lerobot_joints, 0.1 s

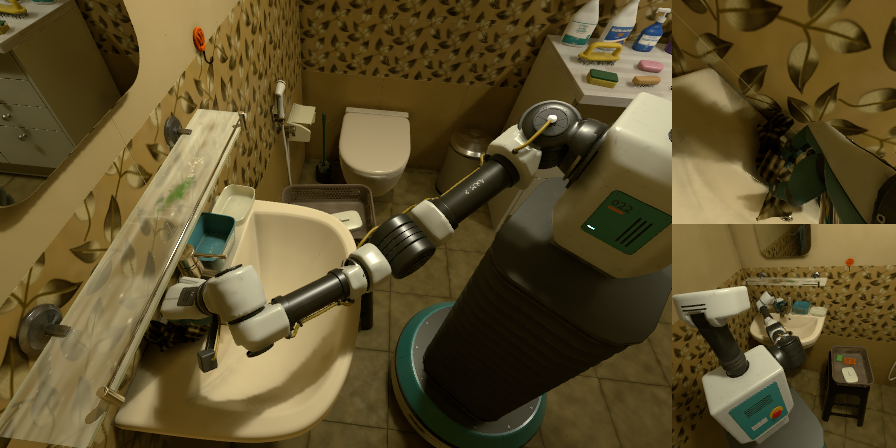R joints 62 14 40 -29 -71 42, 667 -488 897, -6 -20 -98, 61 -78 12, 15, tips 14 19 125, 24 47 124, 6 50 126, -10 40 67, -22 39 60. Torso joints 289. Base. Camera 698 -92 1566, -47 -43 -77, -70 72 3
{"j1.pos": 62.2, "j2.pos": 14.3, "j3.pos": 39.9, "j4.pos": -28.9, "j5.pos": -71.0, "j6.pos": 42.0, "grip.pos": 15, "thumb_x.pos": 14.4, "thumb_y.pos": 19.2, "thumb_z.pos": 124.8, "index_x.pos": 23.8, "index_y.pos": 47.4, "index_z.pos": 124.5, "middle_x.pos": 6.1, "middle_y.pos": 50.2, "middle_z.pos": 125.7, "ring_x.pos": -10.0, "ring_y.pos": 40.2, "ring_z.pos": 66.6, "little_x.pos": -21.6, "little_y.pos": 39.2, "little_z.pos": 59.9, "t1.pos": 288.6, "forward.pos": 0.0, "left.pos": 0.0, "turn_left.pos": 0.0}

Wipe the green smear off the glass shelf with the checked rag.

{"j1.pos": 62.2, "j2.pos": 14.3, "j3.pos": 39.8, "j4.pos": -29.0, "j5.pos": -70.8, "j6.pos": 42.1, "grip.pos": 0, "thumb_x.pos": 16.4, "thumb_y.pos": 39.2, "thumb_z.pos": 120.8, "index_x.pos": 21.7, "index_y.pos": 43.4, "index_z.pos": 122.5, "middle_x.pos": 5.1, "middle_y.pos": 44.2, "middle_z.pos": 121.7, "ring_x.pos": -10.0, "ring_y.pos": 40.2, "ring_z.pos": 64.6, "little_x.pos": -20.9, "little_y.pos": 39.2, "little_z.pos": 59.7, "t1.pos": 288.5, "forward.pos": 0.1, "left.pos": 0.1, "turn_left.pos": 0.0}
